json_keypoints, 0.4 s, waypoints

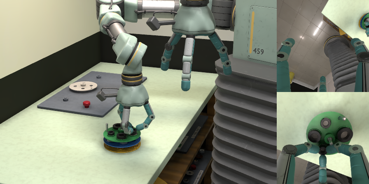R 422 -254 853, 0 0 -100, -92 -40 0, 18, tips 0 -17 133, 15 9 133, -15 8 133. L 518 44 1122, 0 0 -100, 0 -100 0, 142, tips 0 82 147, 71 -41 147, -71 -41 147. Base. Camera 1269 656 1430, -65 -68 -34, -72 69 -1
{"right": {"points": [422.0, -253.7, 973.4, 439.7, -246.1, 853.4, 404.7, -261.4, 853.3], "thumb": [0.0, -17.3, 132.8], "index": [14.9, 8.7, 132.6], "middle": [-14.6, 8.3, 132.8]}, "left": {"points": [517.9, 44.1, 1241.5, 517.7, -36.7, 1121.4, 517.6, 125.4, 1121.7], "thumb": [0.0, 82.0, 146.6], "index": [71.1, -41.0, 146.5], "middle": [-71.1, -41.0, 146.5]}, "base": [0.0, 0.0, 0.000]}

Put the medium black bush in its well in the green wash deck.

{"right": {"points": [422.2, -254.5, 970.4, 442.8, -245.5, 850.4, 401.7, -263.4, 850.4], "thumb": [0.0, -21.6, 132.7], "index": [19.0, 10.6, 132.6], "middle": [-17.7, 10.3, 132.8]}, "left": {"points": [517.8, 44.2, 1241.4, 517.7, -36.6, 1121.3, 517.5, 125.5, 1121.6]}, "base": [-0.1, -0.1, 0.001]}
